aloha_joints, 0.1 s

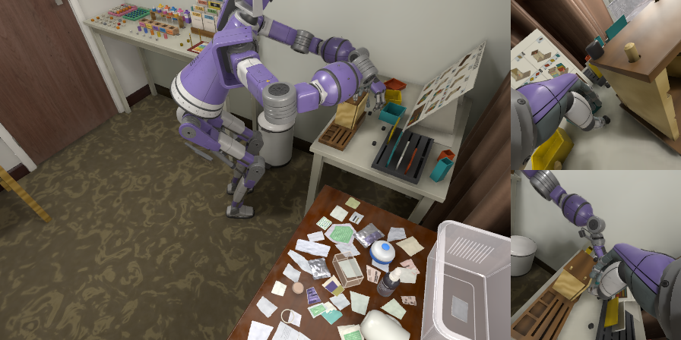R joints 130 76 -92 106 120 -54 -38, 503 -240 952, 9 16 -98, 49 85 18, 14, tips 15 33 124, 24 61 125, 6 62 125, -10 40 66. L joints 95 9 -63 65 62 -49 -10, 645 -99 796, 11 -13 -99, -56 81 -17, 24, tips 15 -27 125, 24 -67 126, 7 -66 126, -10 -40 66. Torso joints 330. Base. Camera 108 -1185 1590, 0 68 -74, 100 -4 -3
[1.656, 0.156, -1.107, 1.128, 1.090, -0.859, -0.177, 0.25, 0.015, -0.027, 0.125, 0.024, -0.067, 0.126, 0.007, -0.066, 0.126, -0.010, -0.040, 0.066, 2.269, 1.325, -1.614, 1.857, 2.091, -0.936, -0.659, 0.14, 0.015, 0.033, 0.124, 0.024, 0.061, 0.125, 0.006, 0.062, 0.125, -0.010, 0.040, 0.066, 0.330, 0.000, 0.000, 0.000]

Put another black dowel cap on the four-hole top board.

[1.642, 0.153, -1.108, 1.116, 1.087, -0.844, -0.189, 0.25, 0.015, -0.027, 0.125, 0.024, -0.067, 0.126, 0.007, -0.066, 0.126, -0.010, -0.040, 0.066, 2.268, 1.325, -1.614, 1.857, 2.092, -0.936, -0.660, 0.14, 0.015, 0.033, 0.124, 0.024, 0.061, 0.125, 0.006, 0.062, 0.125, -0.010, 0.040, 0.066, 0.330, 0.000, 0.000, 0.000]
